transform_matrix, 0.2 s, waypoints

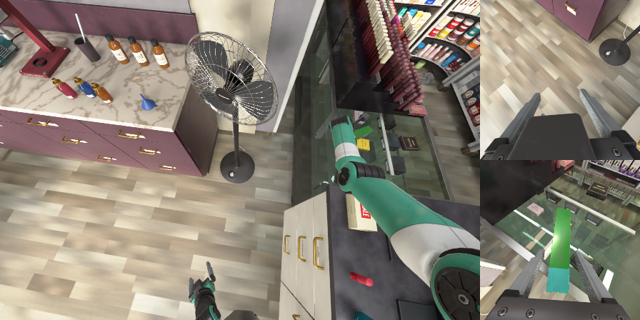R 206 -691 820, -23 -62 -75, -94 34 0, 62. L 238 199 644, 48 0 -88, 0 -100 0, 80. Base. Camera 243 -39 1523, 29 -26 -92, -67 -74 0
right matrix: -0.256 -0.939 -0.230 0.206 -0.704 0.343 -0.622 -0.691 0.663 0.003 -0.749 0.820; gripper: 0.062
left matrix: 0.877 -0.001 0.480 0.238 0.000 -1.000 -0.002 0.199 0.480 0.001 -0.877 0.644; gripper: 0.080
base: 0.000 0.000 0.000

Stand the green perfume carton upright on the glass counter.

right matrix: -0.256 -0.939 -0.231 0.204 -0.704 0.345 -0.621 -0.696 0.663 0.004 -0.749 0.809
left matrix: 0.877 0.000 0.480 0.238 0.000 -1.000 0.000 0.200 0.480 0.000 -0.877 0.644
